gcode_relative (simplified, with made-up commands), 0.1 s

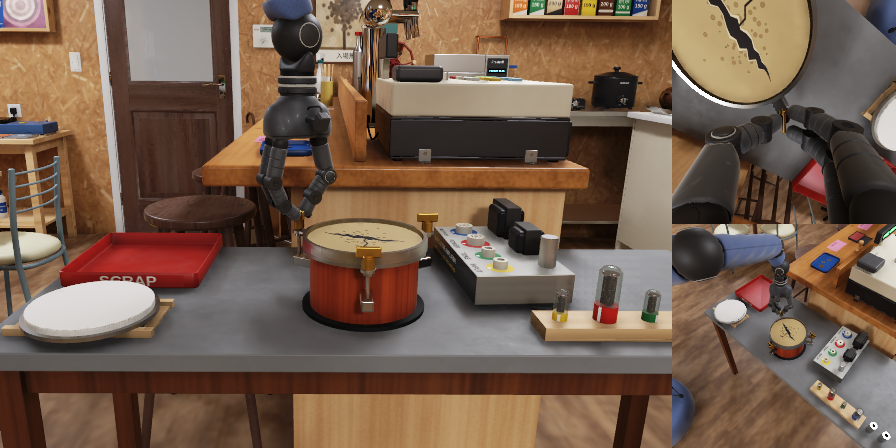R 438 -881 148, 0 0 -100, 5 100 0, 5, tips 0 -13 177, 15 14 178, -15 14 178. Base. Camera -358 -455 369, 82 -51 -27, -53 -85 1

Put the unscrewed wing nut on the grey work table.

G91 G1 X0.0 Y0.0 Z0.0 A0.0 B0.0 C0.0 S2.4
M100 (index) 0.0 -1.1 0.0
M100 (middle) 0.0 -1.0 0.1
